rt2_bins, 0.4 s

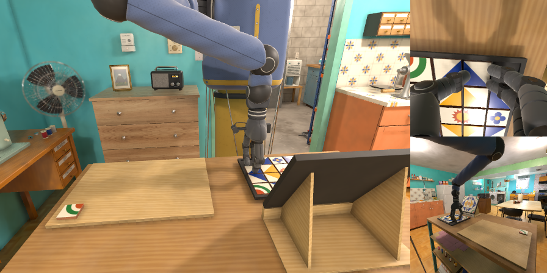R 519 55 893, 1 0 -100, -97 -24 -1, 29, tips 0 -27 176, 15 25 178, -15 25 177. Camera 1231 0 1296, -91 -15 -39, -16 99 -2

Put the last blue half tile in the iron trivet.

0 128 128 131 128 128 128 193 128 127 128 128 129 128 128 129 128
